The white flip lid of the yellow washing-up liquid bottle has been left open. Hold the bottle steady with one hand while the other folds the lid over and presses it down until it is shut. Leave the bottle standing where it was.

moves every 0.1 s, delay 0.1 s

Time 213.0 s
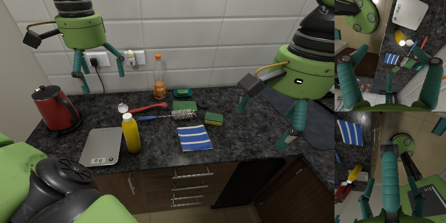C542 R551558304500600500577500437102e586513245 L456552338500600500423500563102e407508289

hold
L499503501501501500500
L499507501502502499500
L497516503505504498500
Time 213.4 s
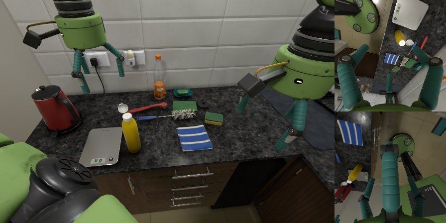C542 R551558304500600500577500437102e586513245 L456552338500600501423499564102e407508289

L496527505509507497500
L494538508513510496500
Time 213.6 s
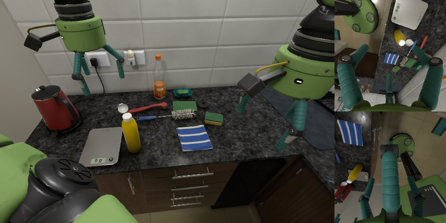C542 R551558304500600500577500437102e586513245 L455554338501600503424499565102e404511288

L493547510517513495500
L493552512519515495500e472537480
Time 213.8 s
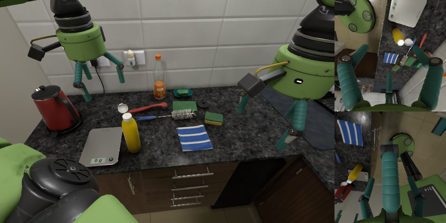C542 R551558304500600500577500437102e586513245 L454560340503599510428495569102e399517287

L493555512520516495500
L493555511520516495500
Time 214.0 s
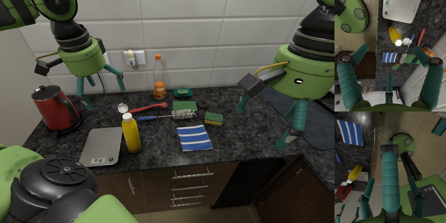C542 R551558304500600500577500437102e586513245 L453569342508598520433490574102e395522283

L493555510520515494500
L493554510520515494500
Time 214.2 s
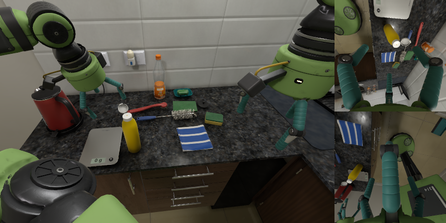C542 R551558304500600500577500437102e586513245 L452577344512595530440484578102e392527278

L493552510519515494500
L494548509520516494500
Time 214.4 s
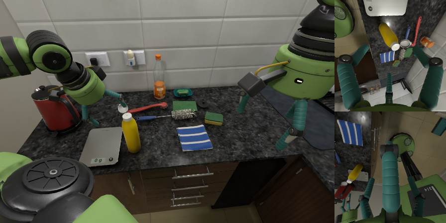C542 R551558304500600500577500437102e586513245 L450586345518591538445477581102e390531274

L494542508520516494500
L495536506520515494500
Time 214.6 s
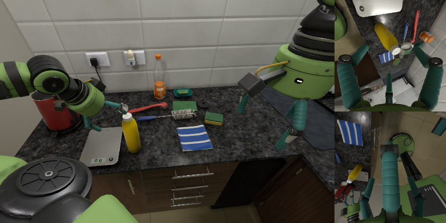C542 R551558304500600500577500437102e586513245 L450594347525586545452470582102e389534269

L496530506520515494500
L496526505520515494500
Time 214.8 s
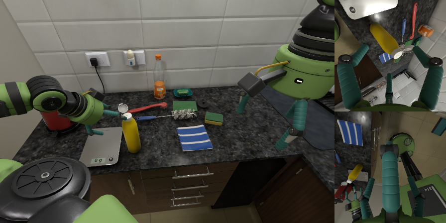C542 R551558304500600500577500437102e586513245 L449599348532579552458463583102e388537265

L496524505520515494500
L497523504519515494500
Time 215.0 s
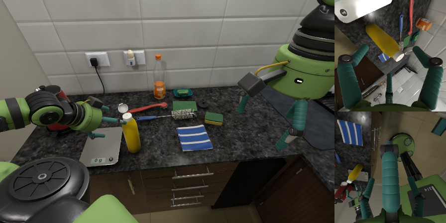C542 R551558304500600500577500437102e586513245 L449603349540572557463456582102e387540263

L495523506520514495500
L495523506520514495500e505477532
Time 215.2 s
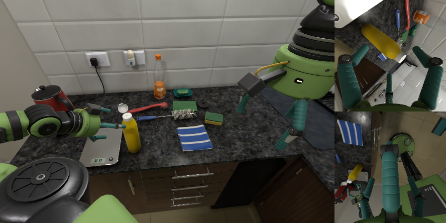C542 R551558304500600500577500437102e586513245 L449607350547565560469449580102e387539264

L495523506520514495500e505485541
L497523504520515494500e502501539
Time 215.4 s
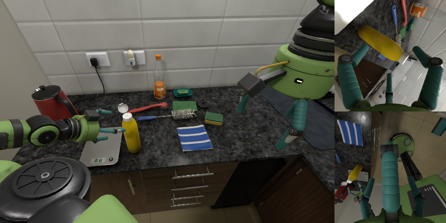C542 R551558304500600500577500437102e586513245 L447611351553556564473440575102e388535270

L498523502519516494500e499515534
L497522502520516494500e499525534
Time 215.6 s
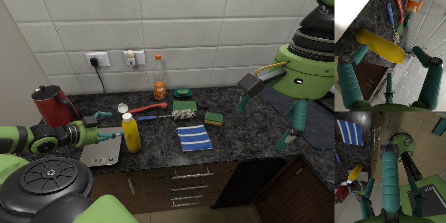C542 R551558304500600500577500437102e586513245 L447615352560548564477434571102e388537276

L497522502519515494500e499530532
L498522502518515494500
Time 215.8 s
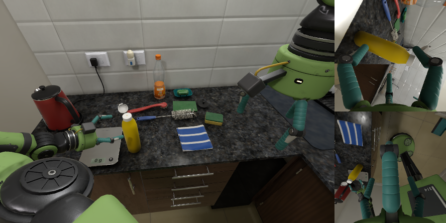C542 R551558304500600500577500437102e586513245 L446618352567539563481427565102e388541281

L499520503517514495500
L499516502514511496500
